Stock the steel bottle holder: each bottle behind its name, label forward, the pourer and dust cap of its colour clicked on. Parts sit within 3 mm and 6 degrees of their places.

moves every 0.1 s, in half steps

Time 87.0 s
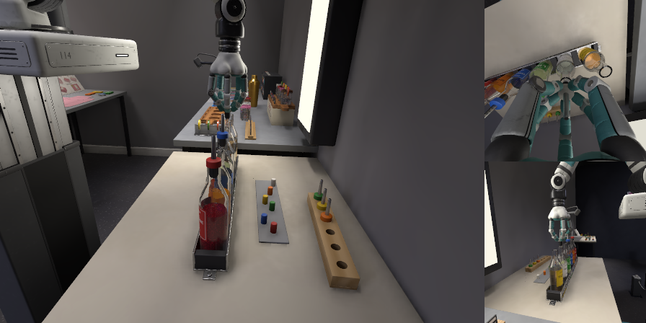C523 R491538443500600500596500528021t500480646i520493646m511515647r491513646l484494646e432394423

R497510499t500515492i481508489m492480488r509487491l520503488
R497510499
R497508499
R497508497
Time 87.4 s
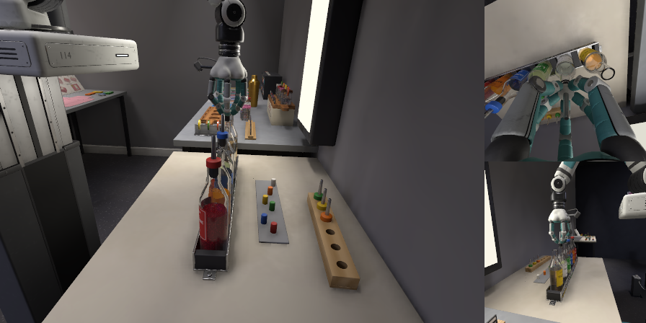C523 R491541443500600500596500528021t500481646i520493646m511515647r491513646l485494646e434396424

R497510497
R497510499
R499508498
R499508498
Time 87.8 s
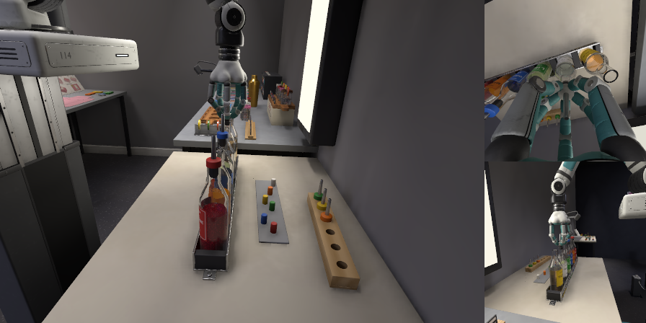C523 R491544443499600500596500528021t500481646i520493646m511515647r491513646l485494646e436397424

R497510499
R497510499
R497508497
R497512497
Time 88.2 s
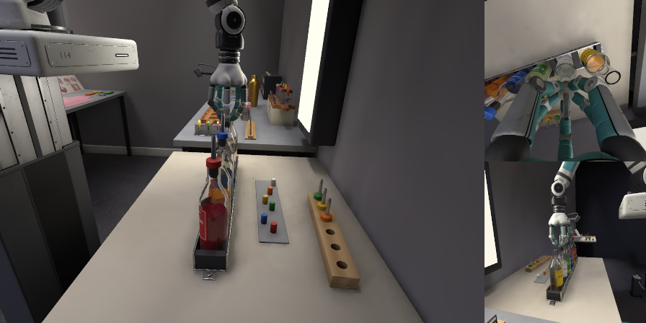C523 R491545443500600500596500528020t500481646i520493646m511515647r491513646l485494646e437398425

R497516497r509488492l520502489
R497520497t500514493i480506489m488483488r511485489l519507488
R497524499
R499498498500500500500
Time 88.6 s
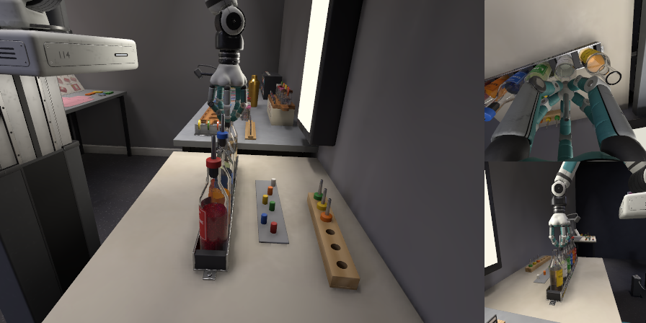C523 R491546443500600500596500528020t500480646i520493646m510515646r491513645l484495646e438398425

hold
R499502498
hold
hold
